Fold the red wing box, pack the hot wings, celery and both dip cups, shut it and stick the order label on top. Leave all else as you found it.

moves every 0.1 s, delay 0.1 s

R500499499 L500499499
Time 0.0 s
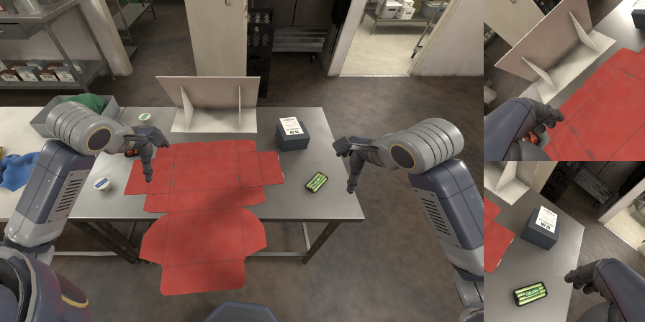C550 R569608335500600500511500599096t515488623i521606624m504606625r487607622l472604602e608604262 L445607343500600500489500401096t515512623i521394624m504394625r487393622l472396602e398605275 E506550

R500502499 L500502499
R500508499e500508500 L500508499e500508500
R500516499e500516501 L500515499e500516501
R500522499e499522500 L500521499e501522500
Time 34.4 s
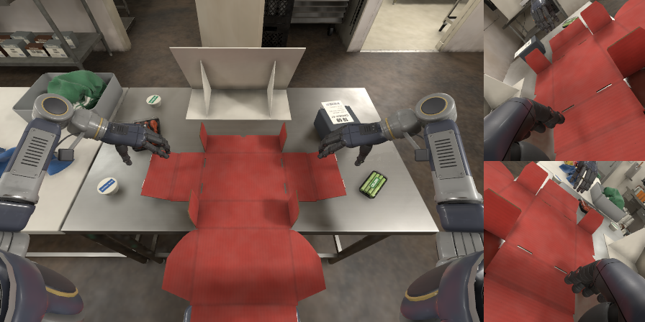C555 R574628344486599502403486518096t515489623i520605624m504603625r487604622l472599605e606603269 L431629345514599503402515484096t515513623i521397625m504394625r488393621l472399604e391598269 E500555

Rl500503499
Rr500501500
R498499497501500500500t500512501i500494501m500493500r500493500l500498501 L502499500499500500500t500487502i500505500m500507500r500507500l500507503
R493497493503499500500t500517501i500488501m500487500r500487500l500493504 L507497504498499500500t500482502i500511500m500512500r500512500l500511505
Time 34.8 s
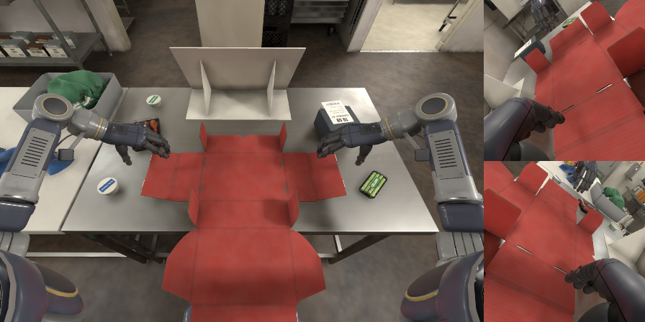C555 R574628343486599503403486518096t515490623i521604625m504605625r488605621l472602603e606604268 L431628345514599502402515484096t516510623i521399626m504395625r488395621l473401605e391598269 E500555

R489494488504498500500t500516501i500487501m500487500r500488500 L511494508498499499500m500512500r500512500l500512504e500493513
R485493484505498501500t500513500i501488500m500488500r500488500l500495503 L515493511497500499500t499488500m500512500r500512500l500513501
R483493482506497501500t500514500i501489500m500488500r500487500l501492503e496509485 L518492513496500499500t499489500i501507499m500512500r500512500l500512500
R482492481506497500500t500513500i500489500m500488500r500488500l501490503 L519492514496500499500t500487500i501512500m500512500r500512500l500511500
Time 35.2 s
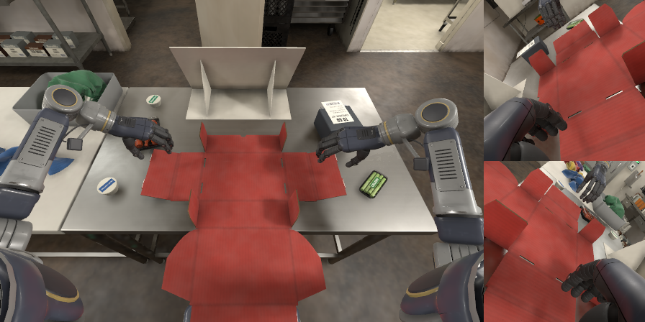C555 R568625337485598510402484513063t515510624i521588626m504589625r488588621l472594608e604608262 L437626350516599497403515483066t515492625i521410625m504411625r488411621l473419609e392594276 E500555

R482491481506497501500t500512500i500488500m500488500r500488500l500488502 L518491514497500499500t500488500i500512500m500512500r500512500
R482492481506497501500t500510500i500488500m500488500r500488500l499491500 L519491513497499499500t500490500i500512500m500512500r500512500l500505500
R482492481505497501500t500508500i500488500m500488500r500488500 L519491513496499499500t500491500i500512500m500512500r500512500l500504500
R482492481505496501500t501503500i500497500m500499500r500495500l500493499 L519492514496500499500t500499500i500502500m500501500r500505500l500501500
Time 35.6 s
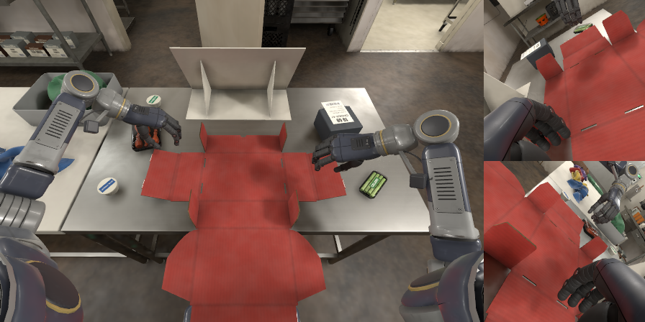C555 R560622330484597519402483507035t515523624i521573626m504573625r488573621l472579610e600613256 L446622356517598491403515481038t515478625i521426625m504426626r488426622l473427609e396591286 E500555

R482492481506496501500t500498500i500498500m500499500l500500499 L519492514497500499500t501487497i500507499m500504499r500505500l500502500
R482492481506497501500t500503499i500496499m500498500r500498500l500494500 L519491514497500499500t500500499i500502500m500501500l500502500
R481492481506497501500t501516496i500488498m500493499l500495500 L518491513496500498500t501487497i500509499m500506499
R481492481506497501500t500502500i500498500m500496500e491508489 L518491513496499498500t500504501i500500501m500501500e513487520
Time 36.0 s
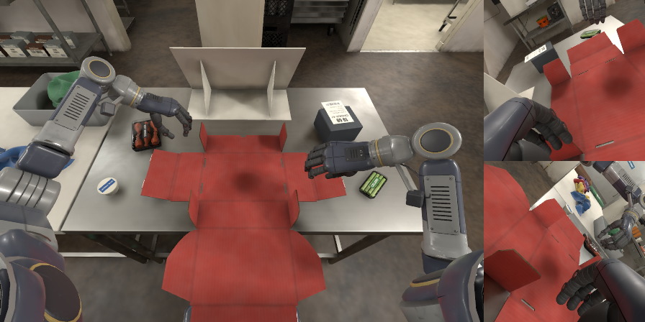C555 R552619323482595526402481501031t515524624i521569625m504571625r488570621l472575609e596617252 L453619362518597486403516480028t515472623i521430625m504429625r488430622l472429609e400588293 E500555

R482492481506497500500t501507499i500496500m500498500 L519492514497499499500t500497500i500502500m500501500
R482493481506497500500t499492502i500505501 L519492514497500499500t499506502i500499501m500501501
R483496483505497501500 L517496512497500499500
R486502487504497501500 L513503508498500500500m500501500
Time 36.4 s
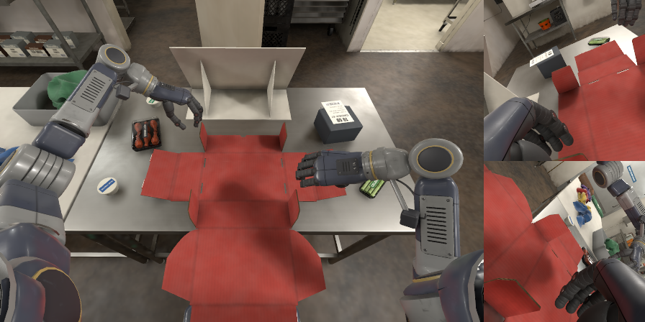C555 R544615315481592534402481495023t515529623i521566625m504568625r488569621l472571609e591621247 L462616368521596480404516479026t515472624i521432626m504431626r488431622l472429609e406582302 E500555

R489508491503498500500i500501500 L509508504499500500500
R493511495 L505511501
R497512497 L503512500
R498512499 L502511499
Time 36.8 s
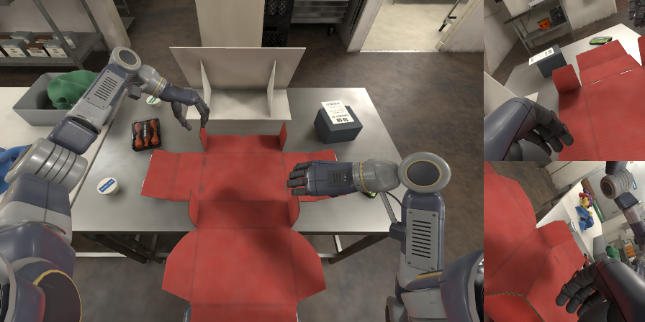C555 R540620312480591537402481492028t514525624i521568625m504568625r488569621l472571609e580626241 L465620370521595478404516479028t515474625i521432626m504431625r488431622l472429609e412583305 E500555

R498510499 L502509499
R499505499
R500501499 L501501499
hold
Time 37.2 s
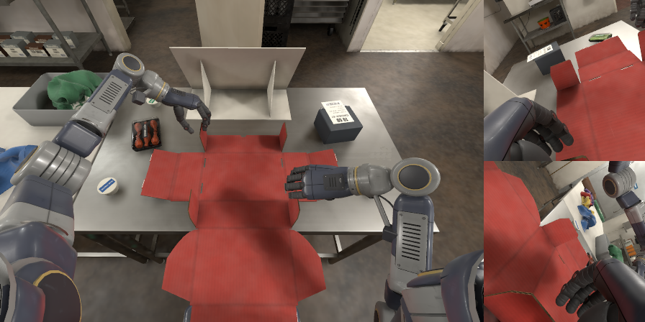C555 R539623312480591537402481492028t514525624i521568625m504568625r488569621l472571609e577627240 L466623370521595478404516479028t515474625i521432626m504431625r488431622l472429609e412584305 E500555

L500499498
hold
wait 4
L500498499
hold
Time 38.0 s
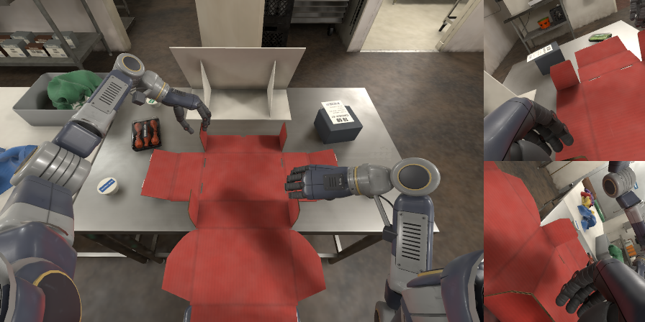C555 R539622312480591537402481492028t514525624i521568625m504568625r488569621l472571609e577627240 L466623370521595479404516479028t515474625i521432626m504431625r488431622l472429609e412584304 E500555

hold
hold
R499508499t501505500i500495500m500496500r500495500l500495500 L502507499t500494500i500507500m500505500r500505500l500505500
R498515499 L504515500
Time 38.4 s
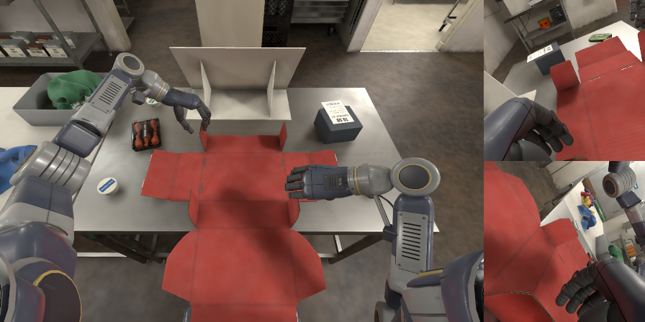C555 R539624312480591537402481492027t515526624i521568625m504568625r488568621l472570609e575628240 L466624370521595479404516479026t515474625i521433626m504432625r488432622l472430609e412585304 E500555

R497515499i500495500m500495500r500495500l500495500 L503515500t500494500i500507500m500505500r500505500l500505500
R497511499t500504500i500495500m500495500r500495500l500495500 L502511499t500494500i500508499m500505500r500505500l500505500
R499506499500500500500t500503500i500495500r500495500l500495500 L502506499t500495500i500507500m500505500r500505500l500505500
R500503499t500503500i500495500m500495500r500495500l500494500 L501502499t500495500i500507500m500505500r500505500l500505500
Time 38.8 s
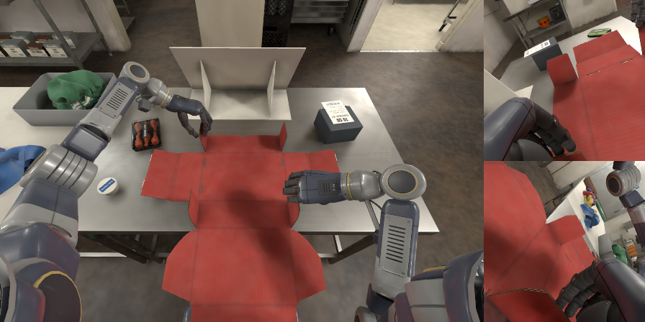C555 R538629313479591537402481492014t515531624i521561625m504561625r488561622l472563609e567629238 L467629370521595478404516479010t515466625i521443626m504439625r488439622l472437609e414587304 E500555

Rt500504500i500495500m500495500r500495500l500494500 Lt500494500i500506500m500505500r500505500l500506500
Rt500504500i500495500m500495500r500495500l500494500 Lt500499499i500505499m500505500r500505500l500502500
Rt500504500i500495500m500495500r500495500l500494500 Lm500505500r500505500l501500500
Rt500504500i500494500m500495500r500495500l501495500 Lm500505500r500501500
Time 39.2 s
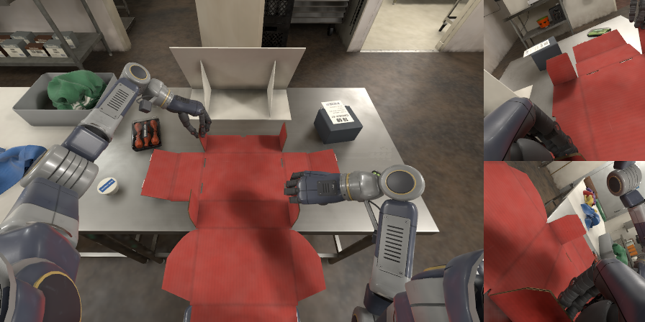C555 R538629313479591537402481492006t515535624i521556626m504556625r488556622l472557609e566630238 L467629370521595479404516479003t514465625i521449626m504444626r488443622l472440610e414587305 E500555

Rt500504500m500495500r500496500 Lt501492498i500503499m500501499r500501499l500502499
Rt500505500 Lt502481494i499508497m500502498r500503499
R500501499t500506498i499496498m500499499r500495500l500496500 L500500499t503472489i498513494m500504496r500504498
Rt501516494i499490496m500497498 L501501498t504470487i498514493m501506496l501502500
